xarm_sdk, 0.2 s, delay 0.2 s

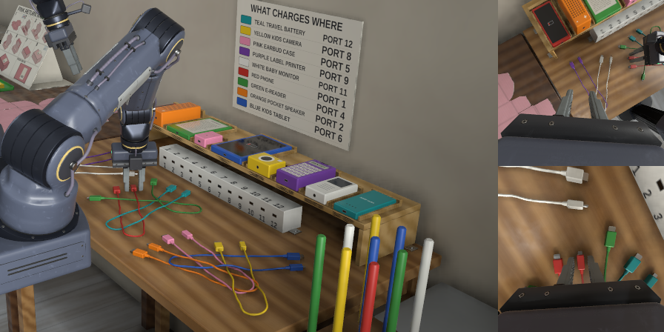R 448 137 14, 10 20 -97, 90 -44 0, 25. L 450 438 262, 28 -20 -94, -58 -81 0, 30. Base. Camera -403 -1260 696, 62 70 -35, 76 -65 5
right.set_servo_cartesian([448.1, 137.0, 14.2, -180.0, -12.9, 64.0])
right.set_gripper_position(193)
left.set_servo_cartesian([450.3, 438.3, 261.6, -179.9, -20.2, -35.5])
left.set_gripper_position(235)
base.move(0.0, 0.0, 0.0)

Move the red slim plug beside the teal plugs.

right.set_servo_cartesian([448.2, 136.9, 14.4, -180.0, -12.9, 64.0])
right.set_gripper_position(0)
left.set_servo_cartesian([450.4, 438.3, 261.5, -179.9, -20.2, -35.5])
